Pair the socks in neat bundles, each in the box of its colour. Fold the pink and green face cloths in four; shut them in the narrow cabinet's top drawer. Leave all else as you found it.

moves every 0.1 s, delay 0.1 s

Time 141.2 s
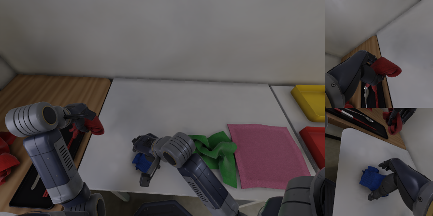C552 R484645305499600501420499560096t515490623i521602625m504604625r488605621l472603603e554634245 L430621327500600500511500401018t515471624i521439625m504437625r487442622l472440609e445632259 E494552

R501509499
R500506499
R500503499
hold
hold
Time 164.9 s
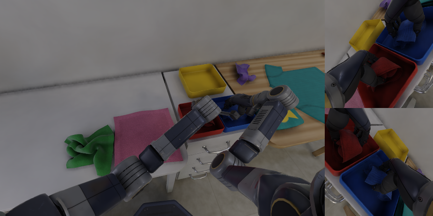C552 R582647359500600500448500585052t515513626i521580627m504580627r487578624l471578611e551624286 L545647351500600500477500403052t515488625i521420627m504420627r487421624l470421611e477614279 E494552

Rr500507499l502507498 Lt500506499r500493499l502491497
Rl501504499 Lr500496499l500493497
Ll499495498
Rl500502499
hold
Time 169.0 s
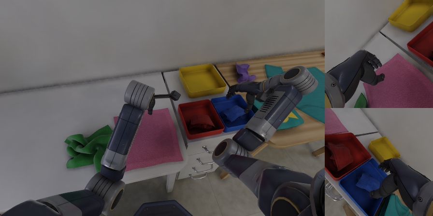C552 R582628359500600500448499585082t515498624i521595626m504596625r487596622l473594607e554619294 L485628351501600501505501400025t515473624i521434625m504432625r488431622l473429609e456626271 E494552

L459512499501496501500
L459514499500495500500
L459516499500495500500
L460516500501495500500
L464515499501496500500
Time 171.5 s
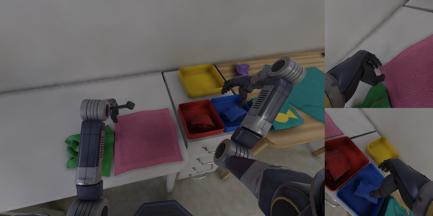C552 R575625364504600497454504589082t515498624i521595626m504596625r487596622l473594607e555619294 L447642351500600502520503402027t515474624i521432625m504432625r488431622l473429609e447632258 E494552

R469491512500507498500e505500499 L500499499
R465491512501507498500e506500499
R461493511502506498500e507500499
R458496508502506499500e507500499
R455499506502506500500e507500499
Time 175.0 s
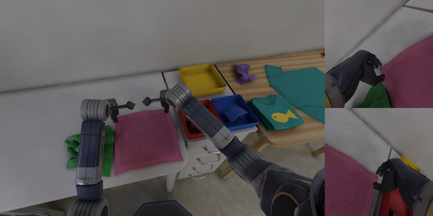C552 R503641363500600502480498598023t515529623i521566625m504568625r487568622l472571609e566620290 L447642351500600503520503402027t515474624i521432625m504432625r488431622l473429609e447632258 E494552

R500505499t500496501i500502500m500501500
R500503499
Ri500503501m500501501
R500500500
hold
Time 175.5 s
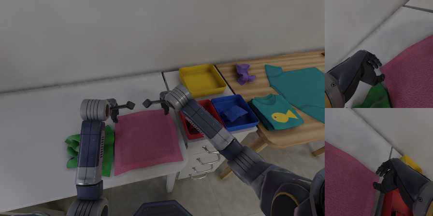C552 R503644363500600502480498598027t515526624i521568625m504568625r487568622l472571609e565621288 L447642351500600503520503402027t515474624i521432625m504432625r488431622l473429609e447632258 E494552

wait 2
R501501499 L500501499
R501503499 L500504499
R501505499 L500506499
R501506499 L500508499
R501507499 L500508499
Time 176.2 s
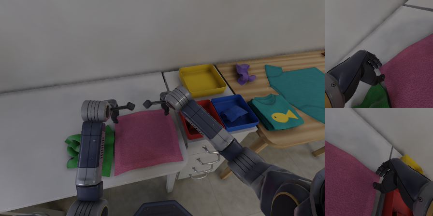C552 R503645363500600502480498598027t515526624i521568626m504568625r487568622l472571609e565621288 L447644351500600503520503402027t515474624i521432625m504432625r488431622l473429609e447632257 E494552

R500507499 L500508499
R500506499 L500507499
R500504499 L500506499
R501503499 L500504500
R501503499 L500503499
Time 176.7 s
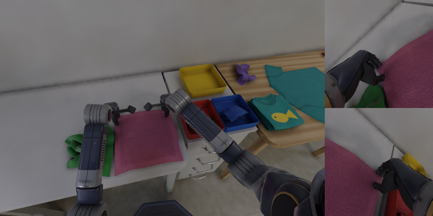C552 R503649363500600502480498598027t515526624i521568626m504568625r487568622l472571609e565622286 L447649351500600503520503402027t515474624i521432625m504432625r488431622l473429609e447633254 E494552

hold
Rt499499500
Lt499500501
Rm500501500
Rt499503501i500495500m500496500r500495500l500496500 Lt500497500i500503500m500504500r500504500l500504500
Rt499504500i500494500m500495500r500494500l500495500 L500503499t500495500i500504500m500505500r500505500l500505500
R501503497t500505500i500494500m500495500r500494500l500495500 L500503498t500495500i500505500m500505500r500505500l500505500
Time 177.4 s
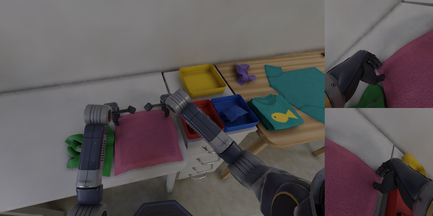C552 R503649363499600502480497598026t515526624i521567626m504567625r487567622l472570609e565623286 L447649352500600503520503402026t515474625i521433625m504433625r488432622l472430609e447633255 E494552

R501503497t500506500i500494500m500495500r500494500l500494500 L500503497t500495500i500505500m500505500r500505500l500505500
R501503497i500494500m500495500r500494500l500494500 L500503497t500495500i500505500m500505500r500505500l500505500
R500503497t500505500i500493500m500495500r500494499l501494500 L500503497t500495500i500505500m500505500r500505500l500505500
R500503497t499506500i500493500m500495500r500494499l501494500 L500503496t500494500i500506500m500505500r500505500l500505500
R501503496t499506500i500492499m500495500r500494500l500494500 L500503496t500494500i500506500m500505500r500505500l500505500
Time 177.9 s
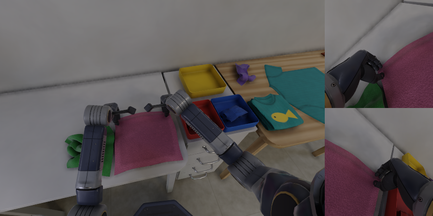C552 R504649362499600502480497598012t516532625i521559626m504559625r487557622l472560609e565623286 L447649351500600503520503402013t515468625i521440626m504441625r488441622l472439609e447633254 E494552

R501503496t500507499i500490498m500494500r500495500l500494500 L500503497t500493500i500507500m500505500r500505500l500505500
Rt500508499i499494498m500494499r500495500l500494500 L501503497t500493499i500507499m500505500r500506500l500505500
R500504496t500503499m500494499r500495500l500494500 L501503496t500497499i500508499m500506500r500506500l500505500
R501504496m500494500 L500504496i500509498m500507499r500506500l500505500
R501503496t501511497i499490497m500499499 L500504496t500496499i500504499m500505499l501504500
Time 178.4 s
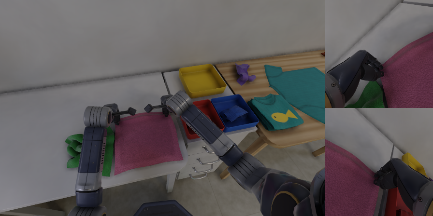C552 R504649361499600503480497598003t515535626i521555627m504551625r487549622l472551610e565624284 L447648350500600503520503402003t515464625i521446627m504446627r488449622l472447609e447633253 E494552

Rt502525491i499484494m500497497 Lt501481494i499509496m501504497
Rt504537484i498478491m501494496 Lt503468487i498515493m501507495
Rt505539481i497475489m501493496 Lt504459480i497520490m501511494
hold
Li497515492
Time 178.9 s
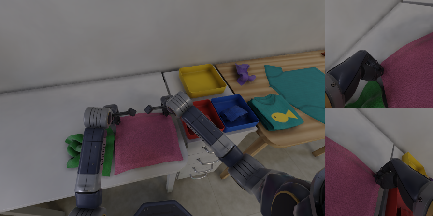C552 R504649360499600503480497598000t512544623i522551626m504551625r487547622l472549610e565624284 L448649349500600503520503402000t514458624i522454624m503448625r488453622l473451609e447633252 E494552

Rt507525486m500491495 Lt506469483i497517491
Lt507473485
hold
R501500498 L499500498
R501497498e503498503 L499497498
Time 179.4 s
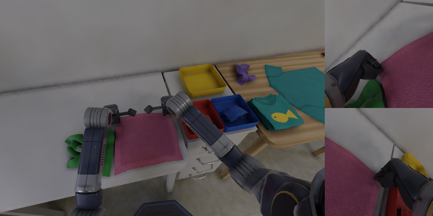C552 R504649360499600503480497598000t512550621i521545624m502550625r487547622l472549610e565624284 L448649349500600503520503402000t512450621i521453624m502451625r488453622l473451609e447633252 E494552

R501494499 L500494499
R500492500 L500491499
R500493499 L500492499
hold
R500499499
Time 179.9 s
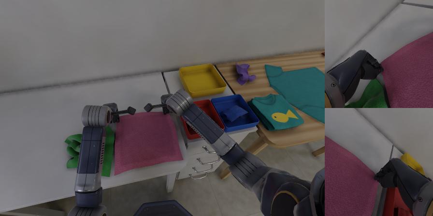C552 R504646360500600502480498598000t512550621i521545624m502551625r487547622l472549610e566623285 L447646348500600503520503402000t512450621i521453624m502450625r488453622l473451609e447633253 E494552

hold
Lt505488495i499508497m503505498r500496500l500496500
hold
Lt504493497i499506497m502503498
Lt502498499i501502500m500502499
Rt506512493i499497498m502498498r499508501l498507501 Lt502507501i501494502m499494501r499493501l498493501
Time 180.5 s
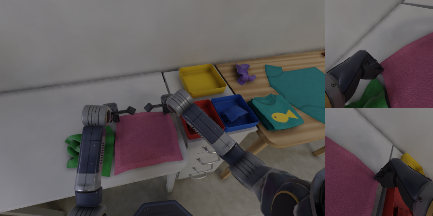C552 R504646360500600502480498598000t512550621i521545624m502551625r487547622l472549610e566623285 L447646348500600503520503402000t512452622i521452625m504449626r488449622l473447609e447633253 E494552

R500499498t504485503i501519504m501516502r499521502l497523502 L501499499t501525503i502477504m499482502r499482501l498480502
Rt503466504i502537502m502534502r500532501l500533500 Lt500538502i502470503m499471502r500471500l500470500
Rt502461505i501533502m499528501r501528499l501526499 L500499499t500534500i501472500m500474499r501478499
Rt501471501i499522498m501513498l502514498 Lt500519499i499481498l502486498
Ri499508498m501505498r501508498l502507499 Lt501507499m501492498r500492499
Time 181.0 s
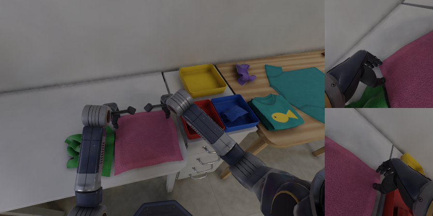C552 R504646360500600502480498598047t514518625i522579627m503581627r487580623l471582610e566623285 L448646348500600503520503402051t513488624i523422629m503420627r487421622l472417610e447633253 E494552

Lt501502500i499495497
Ri500502500 Li499498499
Lr500499500
Lt501499501i499500500m500501500
hold
R501499498 L501499498
R501499497
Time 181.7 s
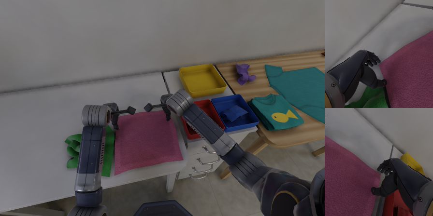C552 R504646359500600502480498598060t514510624i521585625m504584625r488585621l472587610e566623285 L448646348500600503520503402060t515491624i521416626m504416626r487415622l473414609e447633253 E494552

R501499497 L501499497
R500499497
R500498497 L500499498
R500498497 L500498498
R501499497
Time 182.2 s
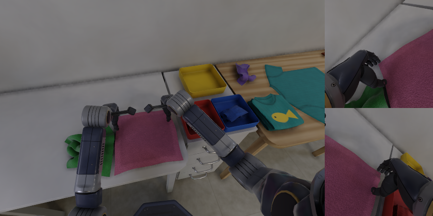C552 R504645358500600502480498598060t514510624i521585625m504584625r488585621l472587610e566623284 L448645347500600503520503402060t515491624i521416626m504416626r487415622l473414609e447633253 E494552

R501499497 L501499498
R500498497 L501499497
hold
R500499498 L500499498
hold
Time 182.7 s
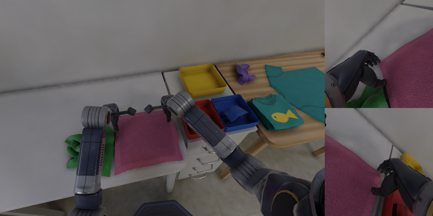C552 R505645357500600502480498598060t514510624i521585625m504584625r488585621l472587610e566624284 L448645347500600503520503402060t515491624i521416626m504416626r487415622l473414609e447633252 E494552

R501500498 L500499499
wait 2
R500499499
hold
L501499499
R500500498 L502500499
R499501498 L503501498
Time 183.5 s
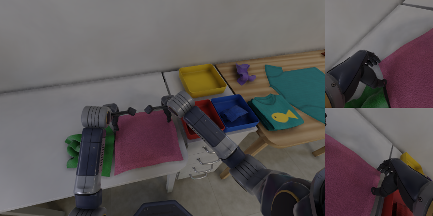C552 R505645357500600502480498598060t514510624i521585625m504584625r488585621l472587610e566624283 L448645346500600503520503402060t515491624i521416626m504416626r487415622l473414609e447633252 E494552

R499503497 L504503498
R499504496 L504504498
R500505497 L503505499
R500505499 L501505499
R500505499 L500505499
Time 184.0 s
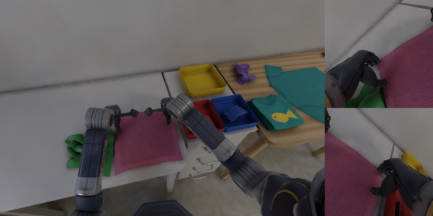C552 R504647356500600502480498598060t514510624i521585625m504584625r488585621l472587610e566625281 L450647346500600503520503402060t515491624i521416626m504416626r487415622l473414609e447633251 E494552

R500505499 L500505499
R501504499 L500504499
R501503499 L500504499
R500503500t501499501
R500503500m500501500 Lm501500500
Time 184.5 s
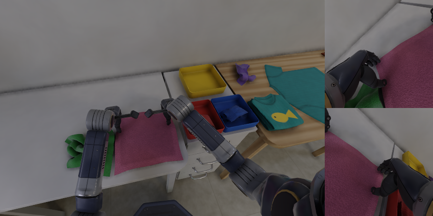C552 R504649356499600502480498598059t515510624i521585625m504584625r488585621l472587610e566626281 L450649346500600503520503402060t515491624i521416626m504416626r487415622l473414609e447634250 E494552

Li500500499
Lt501500500
Rt500503500i500496500m500497500r500497500l500498500 Lt501497500i500502500m500503500r500503500l500503500
R500503498t500511500i500488500m500488500r500488500l500490500 L500503498t501488500i500511500m500512500r500512500l500511500
R500503497i500488500r500488500l500490500 L500503497i500513500r500512500l500511500
R501503496t500511500i500495500m500495500r500495500l500491499 L501503496t500489500i500507500m500505500r500505500l500503500
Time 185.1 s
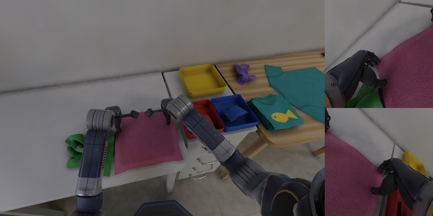C552 R504649356500600502480498598055t515511625i521580625m504580625r488581621l472583610e566625281 L450649346500600502520502402055t515489624i521419625m504420626r487419622l473418610e447634251 E494552

R501503496t500499500r500495500l500497499 L501504496t500496500i500504500m500503500r500503500l500503500
R501504497t501511498i500493499m500497500r500494500l500494500 L500504497t500497500
R501504497t502524494i500485497m500492498 L500503497t501497500
R501503496t503534490i499480495m500489497r500496500l500496500 L500503496t501489498i500505499m500503499r500506500l500506500
R500502496t502524492m500490498r500495500l500495500 L501503495t502479495i500511498m500506498r500506500
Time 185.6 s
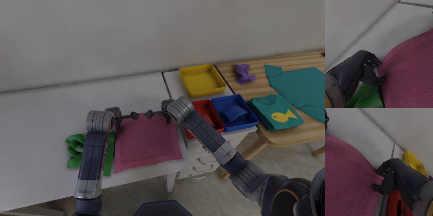C552 R505649355500600502480498598029t515526623i521568624m504571624r488569621l472571609e566626279 L450649345500600503520503402037t515480624i521428625m504428625r487427622l472426610e447634249 E494552

R500501496t500506499i500493499m500494500r500493500l500494500 L501503495t502478494i500512497m500507498r500505500l500505500
R500500496t499498502i500496501m500498502r500494500l500494500 L500502496t501489498i500507499r500504500l500504500
Rt499495502i500497500r500495500l500495500 L500501497t500501501m500503500r500505500l500504500
Rt499495502i500497500m500498501r500495500l500495500 Lt499506502i500500501m500501501l500504500
R501502498t499496502r500496500l500495500 Lt499506502r500504500l500504500
